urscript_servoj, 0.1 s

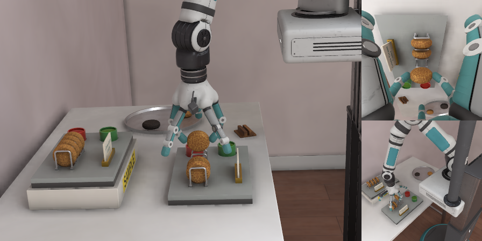R joints -43 35 123 -7 25 101, 370 275 117, 0 -7 -100, 63 -78 6, 158, tips 0 -119 127, 110 -36 131, 19 28 147, -69 94 130, -34 -10 147. Torso joints 856. Base. Camera 234 1607 617, 12 -94 -32, -99 -11 -6
servoj([-0.7559, 0.6128, 2.1447, -0.1264, 0.4310, 1.7661])
rq_move(0)
set_thumb([0.000, -0.119, 0.127])
set_index([0.110, -0.036, 0.131])
set_middle([0.019, 0.028, 0.147])
set_ring([-0.069, 0.094, 0.130])
set_little([-0.034, -0.010, 0.147])
set_torso([0.856])
set_base([0.000, 0.000, 0.0000])

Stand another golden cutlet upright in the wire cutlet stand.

servoj([-0.7663, 0.6219, 2.1299, -0.1206, 0.4368, 1.7711])
set_thumb([0.000, -0.119, 0.128])
set_index([0.111, -0.036, 0.129])
set_middle([0.015, 0.024, 0.145])
set_ring([-0.068, 0.094, 0.130])
set_little([-0.029, -0.008, 0.146])
